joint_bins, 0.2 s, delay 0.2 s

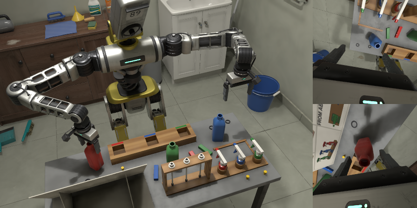R joints 78 76 -90 131 -100 83 -75, 316 -281 144, 0 0 -100, -76 -65 0, 84. L joints 85 82 -69 107 94 -105 26, 370 410 282, 0 -1 -100, 0 -100 1, 110. Torso joints 418. Base. Camera 1184 -170 1101, -72 18 -67, 29 95 -6

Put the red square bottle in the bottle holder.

121 126 125 125 120 121 129 195 128 128 128 128 128 128 128 255 128 128 128 128
